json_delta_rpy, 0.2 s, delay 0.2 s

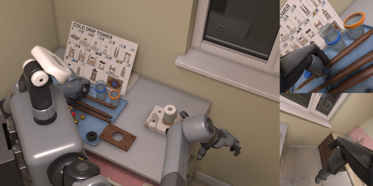R 543 -224 1278, 0 0 -100, 100 0 0, 96, tips 17 -13 122, 29 106 123, 6 107 125, -18 107 121. L 319 607 833, -8 1 -100, -77 -64 6, 13, tips 17 -33 123, 25 -63 124, 6 -63 124, -14 -58 121. Base. Camera -14 -780 2315, 30 62 -72, 91 -40 3

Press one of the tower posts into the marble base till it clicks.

{"left": {"position": {"x": 6.9, "y": -6.2, "z": 39.5}, "rotation": {"roll": 3.5, "pitch": -0.2, "yaw": -2.9}, "grip": 0.00}}
